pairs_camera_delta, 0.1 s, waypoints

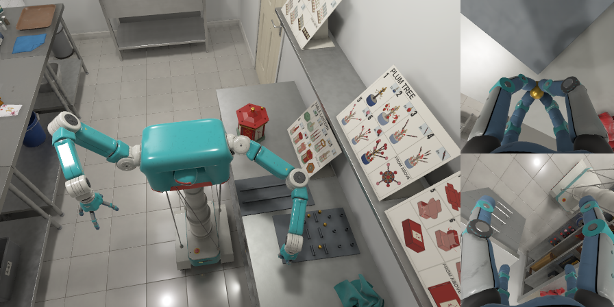R -558 246 1263, 0 59 81, 99 -12 9, 126, tips 0 -73 123, 72 0 123, 0 72 123, -72 0 123. L 283 521 1490, -1 59 81, 100 -6 5, 9, tips 0 11 121, 12 0 120, 0 -12 121, -11 0 120. Base. Camera 2451, 0 -59 -81

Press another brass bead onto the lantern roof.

R: position x=+0 y=+1 z=+0 | L: position x=-11 y=-15 z=-27 grip=-9 thumb thumb_x=+0 thumb_y=-34 thumb_z=-33 index index_x=-42 index_y=+0 index_z=-52 middle middle_x=+0 middle_y=+43 middle_z=-54 ring ring_x=+42 ring_y=+0 ring_z=-52 | base forward=+0 left=+0 turn_left=+0.0
